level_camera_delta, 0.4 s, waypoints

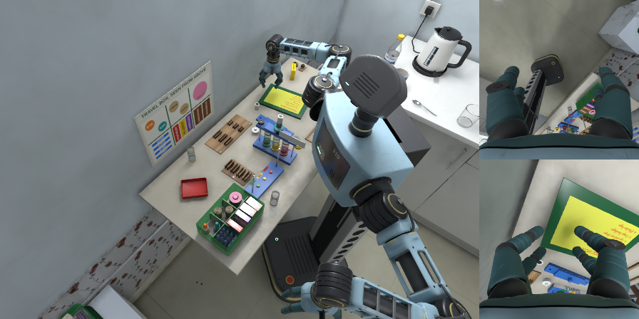R 170 1107 1239, -1 100 -7, 100 1 -10, 44, tips 19 -30 131, 19 30 131, -19 30 131, -19 -30 131. L 193 871 160, 0 100 1, -99 0 11, 112, tips 19 66 131, 19 -66 131, -19 -66 131, -19 66 131. Base. Camera 1190, 1 82 57, 100 -1 0

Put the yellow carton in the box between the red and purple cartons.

R622471633506501499501t500500500i500500500m500500500r500500500 L500500500500500500500 B500500500
